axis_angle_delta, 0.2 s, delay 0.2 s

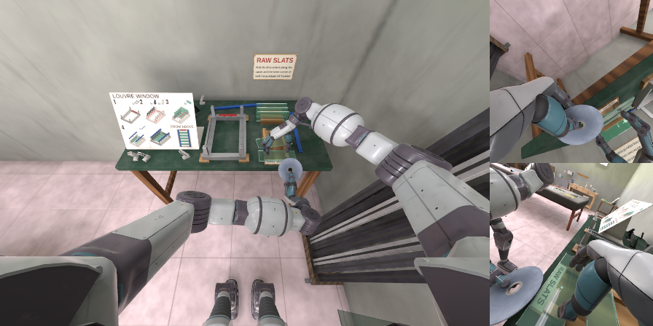R 683 -172 50, -21 0 -98, -11 99 2, 88, tips 21 2 153, 34 111 155, 10 111 153. L 547 -236 4, 97 -6 22, -23 -4 97, 0, tips 23 -47 153, 34 -66 154, 9 -64 154. Base. Head 0 54. Camera 112 1 728, 58 0 -81, 0 -100 0

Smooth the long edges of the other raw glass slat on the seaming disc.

right position: -0.4 -0.3 -2.0; rotation: 0.67 0.74 -0.09 1.7; gripper: 8.5; thumb: 0.1 0.3 0.1; index: 0.0 0.0 0.0; middle: -0.1 0.1 0.1
left position: -6.1 0.3 -1.1; rotation: 0.08 0.97 -0.24 4.9; thumb: -0.2 -2.8 -1.2; index: -0.3 1.3 -0.6; middle: -0.1 1.1 -0.6
base: 0.0 0.0 0.0
